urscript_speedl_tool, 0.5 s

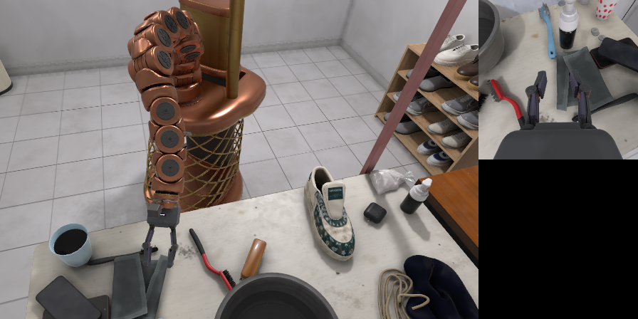R -146 745 358, -5 57 -82, -100 0 6, 43. Camera 838, 5 72 69, 100 -7 0

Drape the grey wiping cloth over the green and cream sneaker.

speedl(in_tool([-0.058, 0.002, 0.097, -0.02, 0.01, 0.00]), a=5)
rq_move(141)
